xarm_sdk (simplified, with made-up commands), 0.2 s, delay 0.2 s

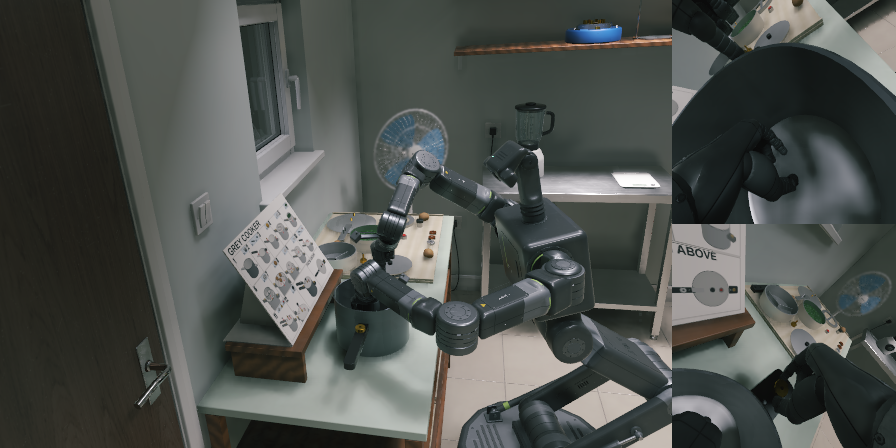R 500 -73 132, 0 0 -100, 16 -99 0, 12, tips 12 27 124, 15 65 125, 7 44 65, -10 41 58, -22 40 53. L 540 54 22, 0 15 -99, -6 99 15, 19, tips 15 -23 125, 15 -71 125, 6 -43 75, -10 -40 66, -22 -39 60. Base. Camera 604 1409 911, 1 -93 -38, -100 2 -7
right.set_servo_cartesian([499.9, -73.4, 132.4, -179.9, 0.0, 9.5])
right.set_gripper_position(105)
right.move_thumb(12.4, 27.2, 124.0)
right.move_index(15.1, 64.7, 124.8)
right.move_middle(6.9, 43.5, 64.5)
right.move_ring(-9.6, 40.9, 58.2)
right.move_little(-21.7, 39.6, 52.7)
left.set_servo_cartesian([540.1, 54.0, 22.3, 171.4, 0.6, -176.5])
left.set_gripper_position(167)
left.move_thumb(15.0, -23.1, 124.6)
left.move_index(14.9, -70.7, 125.5)
left.move_middle(5.9, -43.3, 74.6)
left.move_ring(-10.0, -40.3, 66.0)
left.move_little(-21.6, -39.0, 59.7)
base.move(0.0, 0.0, 0.0)

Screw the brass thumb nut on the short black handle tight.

right.set_servo_cartesian([502.3, -73.7, 132.2, -179.9, 0.0, 45.6])
right.set_gripper_position(152)
right.move_thumb(13.2, 23.8, 124.1)
right.move_index(15.1, 67.3, 124.9)
right.move_middle(6.9, 44.0, 64.2)
right.move_ring(-9.6, 41.0, 58.5)
right.move_little(-20.9, 40.2, 52.6)
left.set_servo_cartesian([539.5, 59.8, 2.5, 168.9, 0.1, -176.4])
left.set_gripper_position(217)
left.move_thumb(15.2, -22.9, 124.8)
left.move_index(13.5, -80.9, 126.7)
left.move_middle(5.8, -43.3, 74.7)
left.move_ring(-10.3, -40.3, 66.7)
left.move_little(-21.3, -39.7, 59.3)
base.move(0.1, -0.2, 0.0)
